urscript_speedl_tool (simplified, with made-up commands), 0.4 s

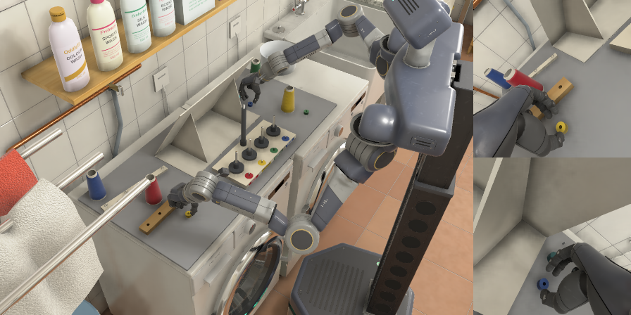R 56 1184 1563, 0 100 0, -81 0 59, 30, tips 15 25 124, 24 70 125, 6 70 125, -10 40 66, -21 39 59. L -157 1183 982, 1 100 1, 69 0 -72, 30, tips 15 -24 124, 24 -69 125, 7 -70 126, -10 -40 66, -21 -39 59. Base. Camera 1229, 0 70 72, 100 0 0

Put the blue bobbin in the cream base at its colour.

right: speedl(in_tool([0.000, -0.001, 0.041, 0.00, 0.00, 0.00]), a=5)
right: rq_move(178)
right: set_thumb([0.001, -0.004, 0.000])
right: set_index([0.000, -0.001, 0.000])
right: set_middle([0.000, 0.003, 0.001])
right: set_ring([0.000, 0.000, 0.001])
right: set_little([-0.001, 0.000, 0.002])
left: speedl(in_tool([0.000, 0.000, 0.000, 0.00, 0.00, 0.00]), a=5)
left: rq_move(174)
left: set_thumb([0.000, 0.000, 0.000])
left: set_index([0.000, 0.000, 0.000])
left: set_middle([0.000, 0.000, 0.000])
left: set_ring([0.000, 0.000, 0.000])
left: set_little([0.000, 0.000, 0.000])
set_base([0.000, 0.000, 0.000])
